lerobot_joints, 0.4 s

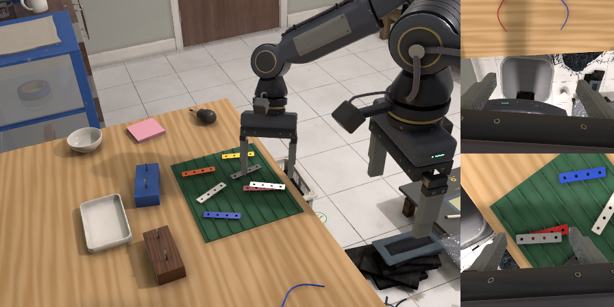R joints 27 34 -2 75 9 64 79, 522 -395 53, 16 38 -91, 92 -39 0, 85. L joints -41 39 3 64 -17 92 45, 442 -60 253, 0 0 -100, 0 -100 0, 110. Torso joints 440. Camera 733 352 686, -14 -79 -60, -97 22 -6
{"right_j1.pos": 27.1, "right_j2.pos": 34.0, "right_j3.pos": -2.4, "right_j4.pos": 75.4, "right_j5.pos": 9.0, "right_j6.pos": 64.0, "right_j7.pos": 78.9, "right_grip.pos": 77, "left_j1.pos": -40.7, "left_j2.pos": 38.6, "left_j3.pos": 3.5, "left_j4.pos": 63.6, "left_j5.pos": -16.6, "left_j6.pos": 92.0, "left_j7.pos": 45.2, "left_grip.pos": 100, "t1.pos": 440.0}

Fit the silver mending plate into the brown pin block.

{"right_j1.pos": 27.5, "right_j2.pos": 33.8, "right_j3.pos": -2.3, "right_j4.pos": 76.4, "right_j5.pos": 9.8, "right_j6.pos": 62.6, "right_j7.pos": 78.8, "right_grip.pos": 77, "left_j1.pos": -40.7, "left_j2.pos": 38.6, "left_j3.pos": 3.5, "left_j4.pos": 63.6, "left_j5.pos": -16.6, "left_j6.pos": 92.0, "left_j7.pos": 45.2, "left_grip.pos": 100, "t1.pos": 440.0}
